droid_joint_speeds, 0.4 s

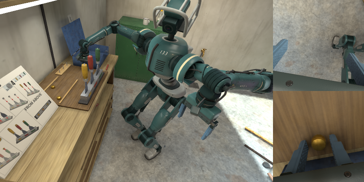R joints 106 78 -126 92 -87 70 -38, 408 -489 787, -1 0 -100, 77 -64 -1, 41. L joints 26 112 -11 108 114 -99 12, 310 471 1043, 0 0 -100, 0 -100 0, 110. Torso joints 311. Base. Camera 755 639 1481, -50 -61 -61, -82 55 13

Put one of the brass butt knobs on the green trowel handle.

[0.00, 0.00, 0.00, 0.00, 0.00, 0.00, 0.00, 0.99, 0.00, 0.00, 0.00, 0.00, 0.00, 0.00, 0.00, 0.00, 0.000, 0.000, 0.000, 0.000]
